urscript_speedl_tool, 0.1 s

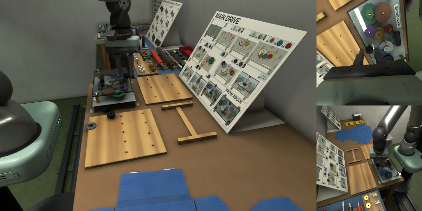R -123 270 680, 0 100 0, -100 0 9, 32. Base. Camera 362, -1 53 85, 100 2 0

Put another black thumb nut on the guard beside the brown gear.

speedl(in_tool([-0.001, -0.001, -0.082, 0.00, 0.00, 0.00]), a=5)
rq_move(182)
set_base([0.000, 0.000, 0.00])
